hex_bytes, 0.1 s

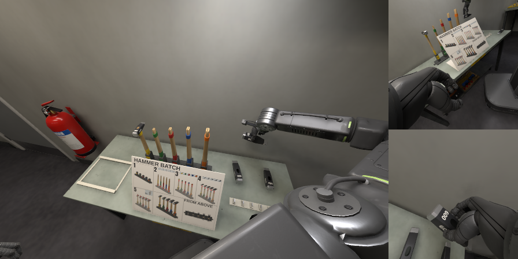R 299 489 445, -4 100 -8, 44 9 89, 24, tips 13 20 105, 20 57 106, 5 57 106, -8 35 48, -18 34 44. L -523 525 -10, 31 92 -23, -50 -5 -86, 23, tips 13 -21 105, 20 -58 105, 5 -57 105, -8 -34 55, -18 -33 49. Base. Head -25 44. Camera 762, 0 70 72, 100 0 0

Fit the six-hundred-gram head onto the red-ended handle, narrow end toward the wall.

93E7E37487E681A6CDE27800800800800800800800800800800800800800800800800800800800800800B55800800800800800800800800800800800800800800800800800800800800
